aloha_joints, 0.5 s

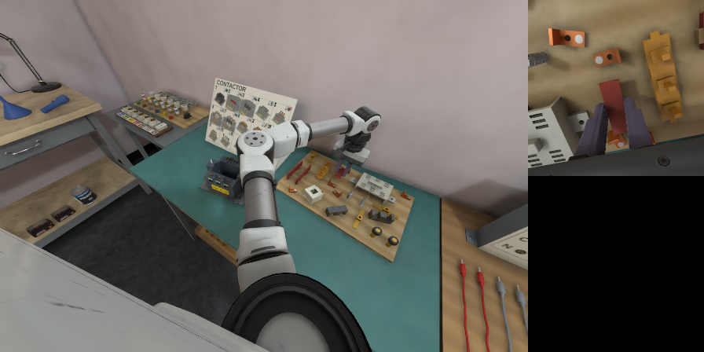R joints -32 94 90 84 86 91 150, 813 -97 50, 0 0 -100, 37 93 0, 21. Torso joints 609. Base. Head 20 47. Camera 245 27 551, 64 23 -73, 34 -94 0
[-0.566, 1.647, 1.570, 1.466, 1.497, 1.581, 2.617, 0.19, 0.609, 0.000, 0.000, 0.000, 0.345, 0.820]

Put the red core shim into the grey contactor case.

[-0.732, 1.731, 1.495, 1.571, 1.406, 1.648, 2.334, 0.12, 0.609, 0.000, 0.000, 0.000, 0.344, 0.820]
